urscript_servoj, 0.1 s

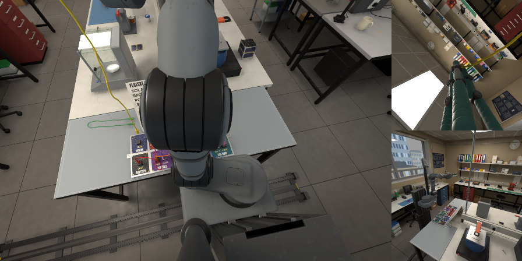R joints -70 81 -8 94 56 99 -25, 429 382 1598, 33 94 -5, -3 -5 -100, 15. Torso joints 895. Base. Camera 1 157 1709, 46 -8 -89, -17 -98 0
servoj([-1.2234, 1.4211, -0.1465, 1.6443, 0.9795, 1.7203, -0.4327])
rq_move(225)
set_torso([0.895])
set_base([0.000, 0.000, 0.0000])

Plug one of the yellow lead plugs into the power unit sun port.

servoj([-1.2208, 1.4241, -0.1486, 1.6454, 0.9775, 1.7272, -0.4353])
rq_move(236)
set_base([0.000, 0.005, 0.0000])
